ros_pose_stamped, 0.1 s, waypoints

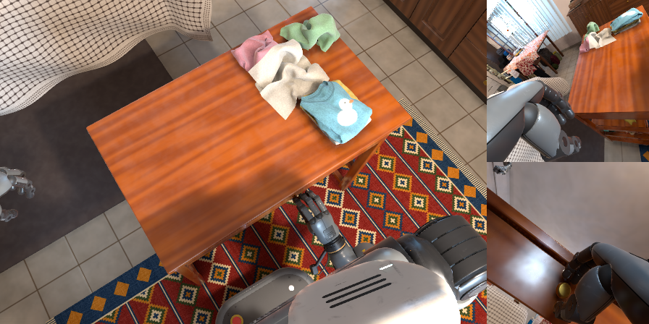R 333 -216 682, 96 7 -26, 26 3 97, 39, tips 17 19 123, 26 74 124, 6 75 124, -15 75 121. L 554 364 1067, 1 0 -100, -62 78 -1, 29, tips 16 -24 123, 26 -69 124, 6 -70 125, -15 -70 121. Base. Camera 143 74 1834, 32 -17 -93, -50 -87 -1
right_pose: {position: {x: 0.3329, y: -0.2162, z: 0.6815}, orientation: {x: 0.539, y: 0.583, z: 0.443, w: 0.417}}
right_gripper: {position: 0.0386}
right_thumb: {thumb_x: 0.0167, thumb_y: 0.0193, thumb_z: 0.1231}
right_index: {index_x: 0.0260, index_y: 0.0742, index_z: 0.1245}
right_middle: {middle_x: 0.0056, middle_y: 0.0746, middle_z: 0.1243}
right_ring: {ring_x: -0.0151, ring_y: 0.0748, ring_z: 0.1206}
left_pose: {position: {x: 0.5542, y: 0.3638, z: 1.0670}, orientation: {x: -0.331, y: 0.944, z: -0.001, w: 0.007}}
left_gripper: {position: 0.0295}
left_thumb: {thumb_x: 0.0163, thumb_y: -0.0239, thumb_z: 0.1233}
left_index: {index_x: 0.0256, index_y: -0.0695, index_z: 0.1245}
left_middle: {middle_x: 0.0056, middle_y: -0.0703, middle_z: 0.1247}
left_ring: {ring_x: -0.0147, ring_y: -0.0705, ring_z: 0.1213}
base: {forward: 0.0000, left: 0.0000, turn_left: 0.000}

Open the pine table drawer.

right_pose: {position: {x: 0.3404, y: -0.2165, z: 0.6812}, orientation: {x: 0.541, y: 0.584, z: 0.441, w: 0.415}}
right_gripper: {position: 0.0382}
right_thumb: {thumb_x: 0.0168, thumb_y: 0.0192, thumb_z: 0.1230}
right_index: {index_x: 0.0259, index_y: 0.0743, index_z: 0.1244}
right_ring: {ring_x: -0.0152, ring_y: 0.0748, ring_z: 0.1206}
left_pose: {position: {x: 0.5544, y: 0.3641, z: 1.0661}, orientation: {x: -0.324, y: 0.946, z: -0.002, w: 0.006}}
left_gripper: {position: 0.0297}
left_thumb: {thumb_x: 0.0165, thumb_y: -0.0249, thumb_z: 0.1234}
left_index: {index_x: 0.0254, index_y: -0.0687, index_z: 0.1244}
left_middle: {middle_x: 0.0056, middle_y: -0.0699, middle_z: 0.1246}
left_ring: {ring_x: -0.0145, ring_y: -0.0697, ring_z: 0.1212}
